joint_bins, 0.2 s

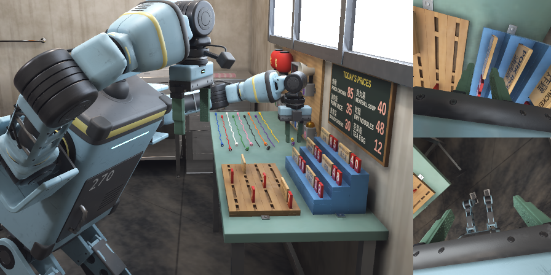R joints 160 30 -86 98 -53 106 -106, 415 -120 333, 0 0 -100, 0 -100 0, 110. L joints 120 78 -75 81 87 -103 -62, 475 588 116, 0 0 -100, 90 43 1, 30. Torso joints 337. Base. Camera 795 -901 541, -39 88 -27, 91 41 -1

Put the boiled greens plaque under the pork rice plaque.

128 128 128 128 128 128 128 255 132 140 136 163 138 116 152 162 128 128 128 128
